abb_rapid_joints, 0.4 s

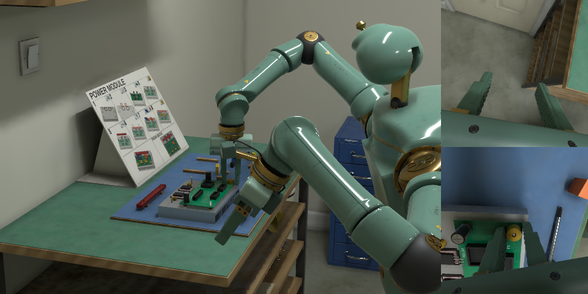R joints -26 136 33 110 -85 73 113, 520 -287 60, 0 0 -100, -100 0 0, 23. L joints 79 76 -31 126 -132 111 -4, 515 346 184, 53 -11 -84, -21 -98 0, 60. Torso joints 161. Camera 491 1568 702, 3 -96 -29, -100 -3 1
T_ROB_R: MoveAbsJ [-26.2,136.0,33.4,109.8,-84.9,73.4,113.0], vmax, fine, tool0;
T_ROB_R: g_MoveTo 23.3;
T_ROB_L: MoveAbsJ [78.7,76.3,-31.4,125.8,-132.1,110.7,-4.0], vmax, fine, tool0;
T_ROB_L: g_MoveTo 59.7;
Set_torso [161.4];

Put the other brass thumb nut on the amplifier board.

T_ROB_R: MoveAbsJ [-22.1,134.2,32.2,110.8,-84.6,76.4,106.2], vmax, fine, tool0;
T_ROB_L: MoveAbsJ [78.8,76.2,-31.4,125.8,-132.2,110.8,-4.0], vmax, fine, tool0;
